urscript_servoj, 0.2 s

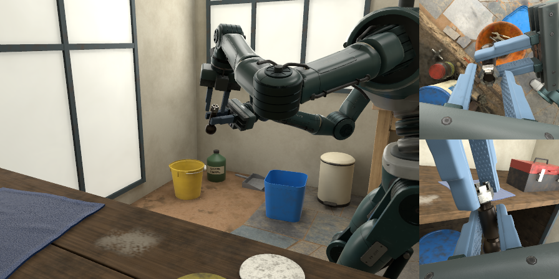R joints 25 -9 -45 85 -135 22 -53, 487 231 164, 49 87 -1, 81 -45 38, 20. L joints 62 58 -50 114 -102 89 -10, 472 238 199, 30 -22 -93, -83 -54 -14, 33. Torso joints 431. Camera 11 1098 382, 47 -84 -28, -87 -49 -1
servoj([0.4279, -0.1631, -0.7858, 1.4815, -2.3601, 0.3912, -0.9335]) # right
rq_move(210) # right
servoj([1.0873, 1.0206, -0.8679, 1.9945, -1.7782, 1.5508, -0.1719]) # left
rq_move(178) # left
set_torso([0.431])

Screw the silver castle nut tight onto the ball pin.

servoj([0.4277, -0.1628, -0.7859, 1.4831, -2.3602, 0.3906, -0.9337]) # right
rq_move(255) # right
servoj([1.0666, 1.0094, -0.8362, 1.9931, -1.7848, 1.5697, 0.3231]) # left
